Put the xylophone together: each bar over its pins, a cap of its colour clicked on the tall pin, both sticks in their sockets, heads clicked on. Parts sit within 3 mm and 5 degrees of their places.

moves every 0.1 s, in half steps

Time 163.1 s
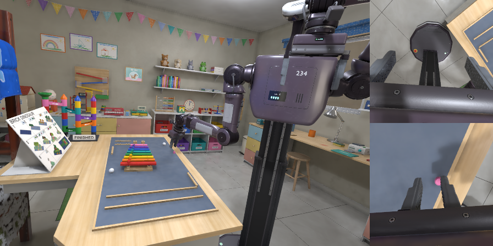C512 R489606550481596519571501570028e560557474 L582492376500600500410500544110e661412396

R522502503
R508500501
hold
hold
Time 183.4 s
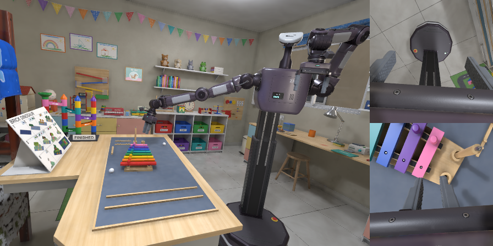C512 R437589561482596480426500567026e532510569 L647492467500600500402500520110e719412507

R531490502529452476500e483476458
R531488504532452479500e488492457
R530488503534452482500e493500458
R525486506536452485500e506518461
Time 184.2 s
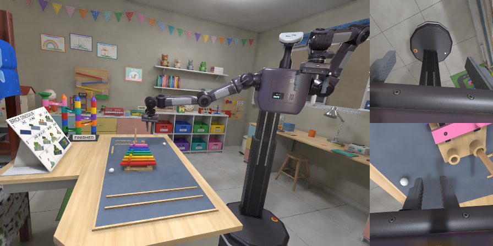C512 R446584563500595531400500499026e534518558 L647492467500600500402500520110e719412507

R515484506537454502500
R512486503534456505500
R511486502530460507500
R508490501522470506500
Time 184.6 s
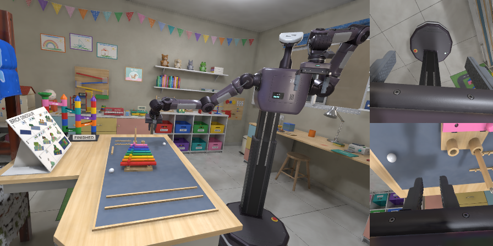C512 R448581563483584551405500468026e541527566 L647492467500600500402500520110e719412507

R506492501514480505500
R503494500507490502500
hold
hold
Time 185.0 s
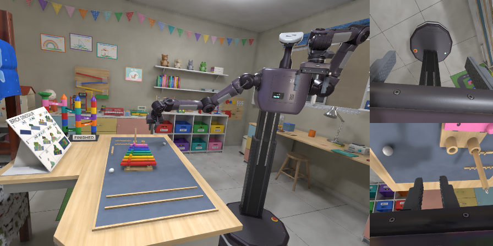C512 R448581563478582553408500462026e543529569 L647492467500600500402500520110e719412507

R502498503
B505496499
B513489498
B522481496
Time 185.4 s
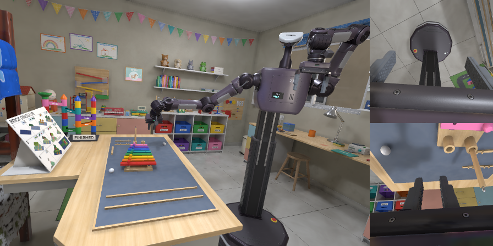C512 R445580562478582553407500462026e540529567 L644492466500600500402500520110e716412505

B530474494
B538468493
B543463492
B546460491
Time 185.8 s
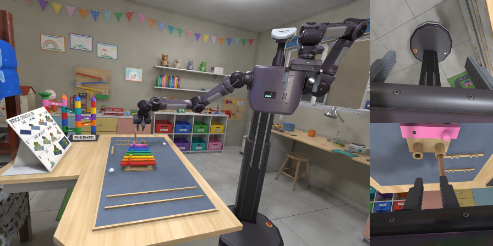C512 R426581552480582554407500464026e524528556 L622493451500600500403500522110e698412491

B548459491
B548459491
B546460491
B543463492
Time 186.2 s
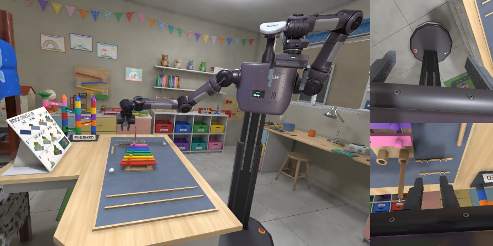C512 R404581542481582554406500467026e502529543 L597493435500600500403500525110e674412473

B539467493
B532473494
R507494502 B524479495
B516486497
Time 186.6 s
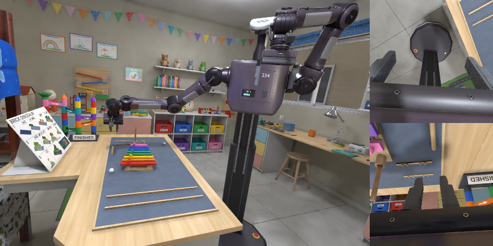C512 R390581535482582555405501469026e487529535 L581493425500600500404500527110e658412461

B507494499
hold
hold
hold
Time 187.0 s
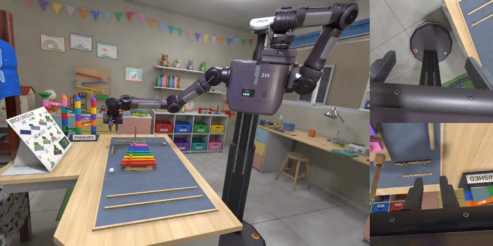C512 R390580536482582555405500469026e485529534 L582492426500600500404500527110e656412459

hold
hold
hold
hold
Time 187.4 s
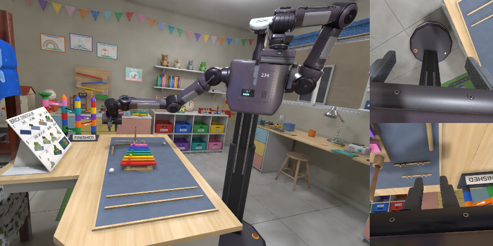C512 R389581535482582555405500469026e484529533 L580493424500600500404500527110e655412459

hold
hold
hold
R501506502e496504495 L501508502e492508499
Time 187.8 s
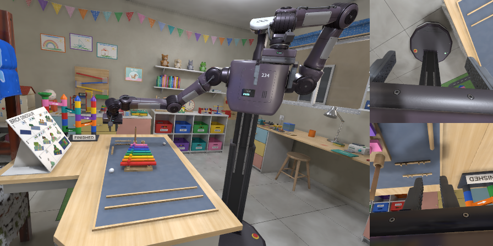C512 R390581535482582555405500469026e485529533 L581492425500600500404500527110e655412459

R500522500e495520496 L500524500e493524498
R503536500e498534497 L503538500e493538498
R504542502e498540497 L504544502e495542496
R504540502e498538497 L504542502e496542498
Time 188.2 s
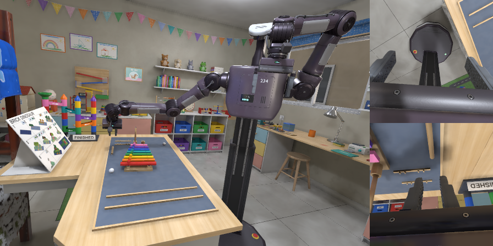C512 R390590535482582555405500469026e484535533 L581502425500600500404500527110e655419458

R504532502e498538497 L504534502e494540502
R504516502e498524497 L504518502e494526502
hold
hold
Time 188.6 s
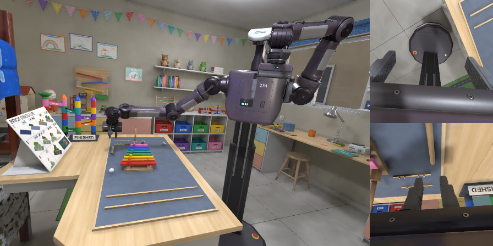C512 R390593535482582555405500469026e485541533 L581505425500600500404500527110e655424459

hold
R503500500
hold
R503506500501500502500
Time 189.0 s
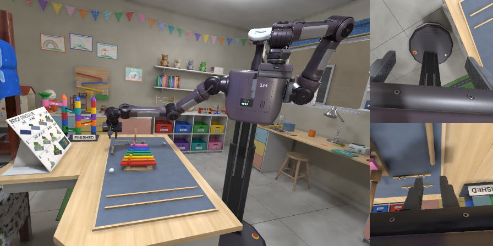C512 R390594535482582555405500469026e484541533 L581505425500600500404500527110e655424459

R503518500504500502500
R503540498511500504500
R500562493518498507500
R501570494519498506500
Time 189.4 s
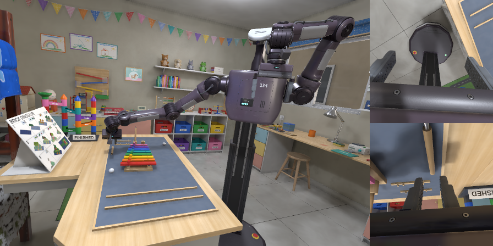C512 R389605534479575563405500468026e483540531 L581505425500600500404500527110e655424459

R502564496515500506500
R502550499509500506500
R501534502
R504518502
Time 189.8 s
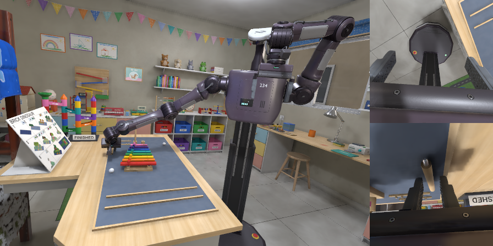C512 R389615533477571567405500468026e480539523 L581505425500600500404500527110e655424459

hold
hold
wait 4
R506498501
hold
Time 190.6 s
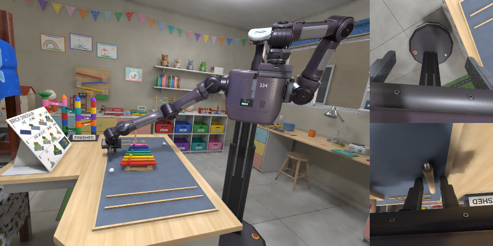C512 R389616533477571567405500468026e480539522 L581505425500600500404500527110e655424459

hold
hold
hold
R504496502500500500474
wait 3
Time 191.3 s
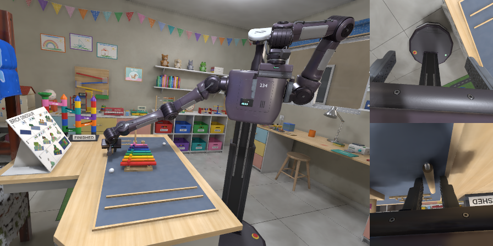C512 R389616533477571567405500468025e480539522 L581505425500600500404500527110e655424459

hold
hold
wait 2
R506496501
R506482501
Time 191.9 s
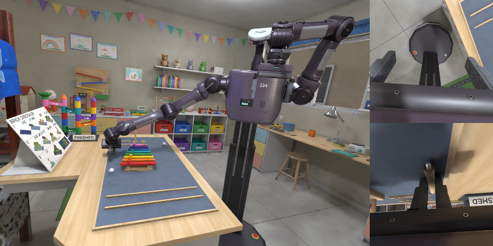C512 R389616533477571567405500468011e480539522 L581505425500600500404500527110e655424459

R506464501499502498500
R510436500488514497500
R520414500475530496500
R536410501466540501500
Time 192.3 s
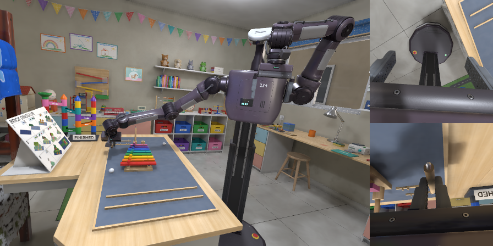C512 R391603533486577562402499479011e482540528 L581505425500600500404500527110e655424459

R550418503460544507500
R569434508460544513500
R585448513460546517500
R593464517458544521500
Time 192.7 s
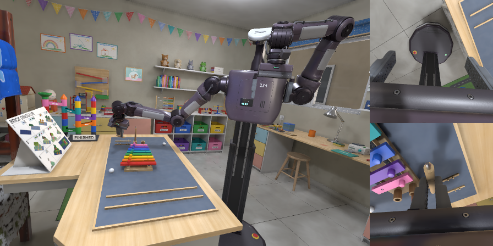C512 R405588534494592538402488514011e495552531 L581505425500600500404500527110e655424459

R593474520458542524500
R592480529459542526500e592556459
R586478535459540526500e581544441
R581476541461540524500e559528426
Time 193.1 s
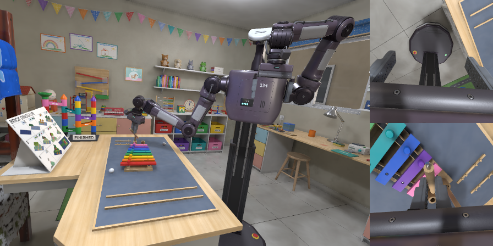C512 R424583541482598511415479548011e515565521 L581505425500600500404500527110e655424459

R576476551462540523500e533512415
R567476560462540523500e506498418
R560476567464540522500e479486428
R557480575467542520500e457478450
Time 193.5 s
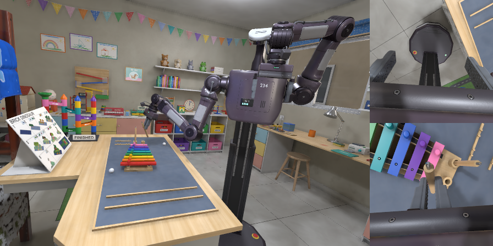C512 R439577554466593492437484576011e517565503 L581505425500600500404500527110e655424459

R553488580468542517500
R545510574468542514500
R537530562472540513500
R523536540482532513500
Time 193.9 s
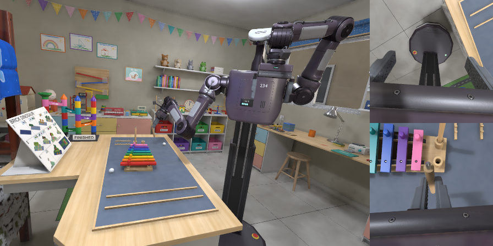C512 R449579570451586484466498594011e505559498 L581505425500600500404500527110e655424459

R509530516491520512500
R502518503498510507500
R500506500
hold
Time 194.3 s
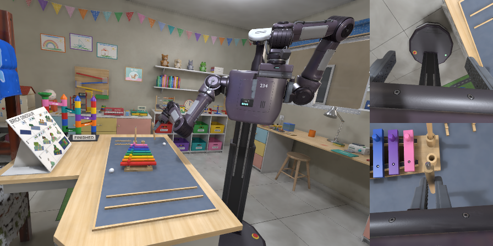C512 R450583572445582486475500597011e503557495 L581505425500600500404500527110e655425459

hold
hold
hold
hold
R498498501
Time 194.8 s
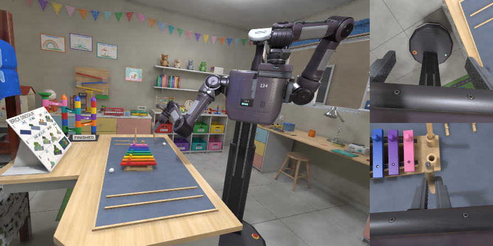C512 R450584572445582486475500597011e503557495 L581505425500600500404500527110e655424459

hold
hold
hold
R486498498499500506500
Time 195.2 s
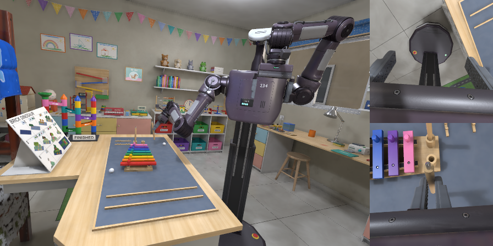C512 R449584572444582486475500597011e503557495 L581505425500600500404500527110e655424459

R468498494498500511500
R450498487498500517500
R440500487496502521500
R446502488496502518500
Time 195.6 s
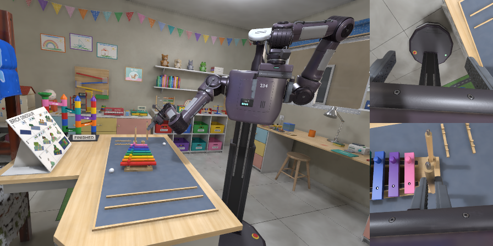C512 R437584569434574484476499597011e496551491 L581505425500600500404500527110e655424459

R458506491497500512500
R476516495
R494526499500500503500
R503530500
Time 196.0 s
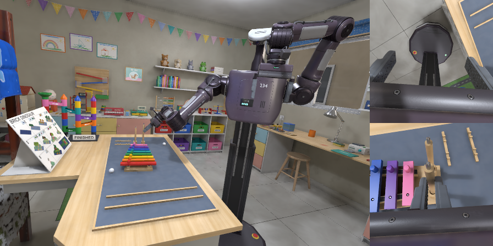C512 R432588568431571483475499597011e492547490 L581505425500600500404500527110e655424459

R504530502
R501528502
R503524500
R503514500
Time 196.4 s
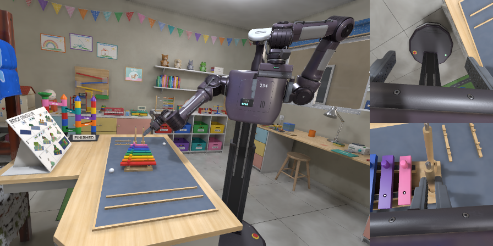C512 R432595568431571483475499597011e492546490 L581505425500600500404500527110e655424459

hold
hold
R504498502500500500529
hold
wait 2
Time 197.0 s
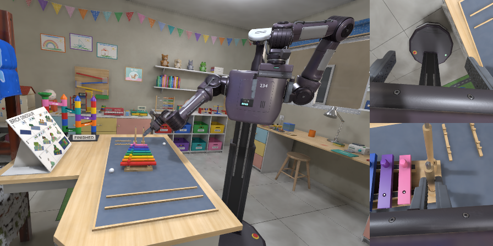C512 R433595568431571483475499597018e492546490 L581505425500600500404500527110e655424459

hold
hold
R503496500
R512486503
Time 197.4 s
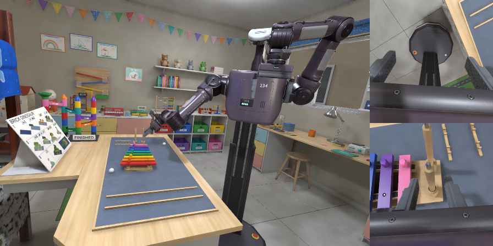C512 R433595568431571483475499597040e492546490 L581505425500600500404500527110e655424459

R525474504500498500500
R534464482500492497500
R534462452499486496500
R511482414501478494500
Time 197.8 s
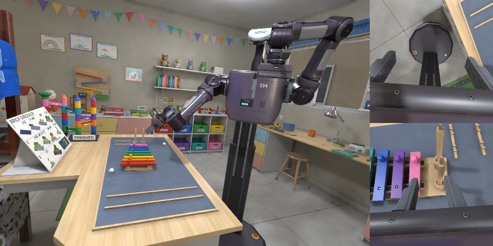C512 R439588563434572480470500595040e494547487 L581505425500600500404500527110e655424459

R486506388502472493500
R472520376504472492500
R467524377504472492500
R469526378502470493500
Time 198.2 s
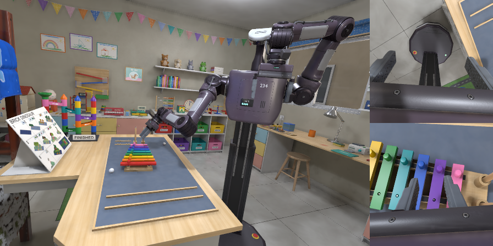C512 R434591537444577469451499587040e508550476 L581505424500600500404500527110e655424459

R470524380502470493500
R470522380504472495500
R470522380504472495500
R471524379505470494500
